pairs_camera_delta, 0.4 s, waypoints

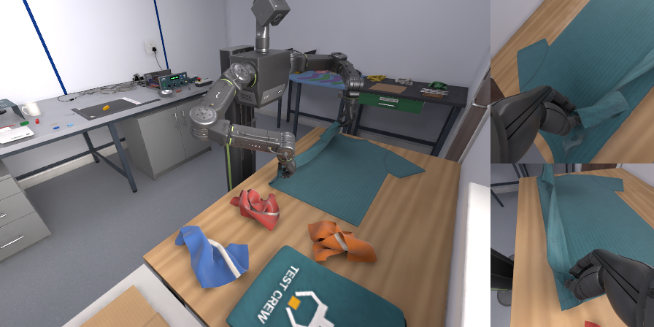R 147 28 982, -45 45 77, 89 24 38, 0, tips 15 39 101, 17 51 106, 2 47 105, -11 43 103, -23 44 92. L 497 -209 1220, -41 50 76, -52 -81 26, 0, tips 16 -38 102, 19 -50 106, 5 -45 104, -11 -40 102, -23 -43 92. Base. Camera 1412, -3 -84 -54

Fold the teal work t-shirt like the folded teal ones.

R: position x=+6 y=+10 z=-2 rotation rx=+4.5 ry=-3.2 rz=+4.8 thumb thumb_x=+5 thumb_y=+32 thumb_z=-23 index index_x=-1 index_y=-25 index_z=-12 middle middle_x=+2 middle_y=-12 middle_z=-6 ring ring_x=+0 ring_y=+0 ring_z=-1 little little_x=+0 little_y=+0 little_z=+0 | L: position x=+18 y=+28 z=+2 rotation rx=+5.0 ry=-3.6 rz=+5.0 thumb thumb_x=+4 thumb_y=-33 thumb_z=-24 index index_x=-3 index_y=+27 index_z=-14 middle middle_x=-1 middle_y=+10 middle_z=-6 ring ring_x=+0 ring_y=-1 ring_z=+0 little little_x=+0 little_y=+0 little_z=+0 | base forward=+0 left=+0 turn_left=+0.0
